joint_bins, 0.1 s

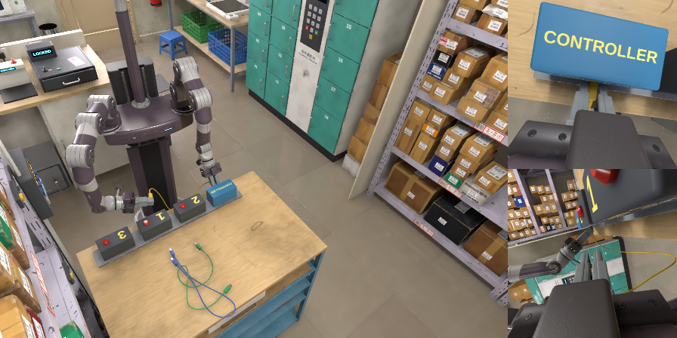R joints 26 82 6 96 -106 -74 85, 386 -119 110, 14 96 -25, -4 -25 -97, 7. L joints 3 26 80 81 4 -37 1, 380 213 47, 49 6 -87, 12 -99 0, 15. Torso joints 875. Base. Camera 1492 -250 1358, -61 37 -70, 48 88 5

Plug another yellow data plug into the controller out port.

128 128 128 128 128 128 128 0 127 126 130 131 129 125 129 0 128 128 128 128
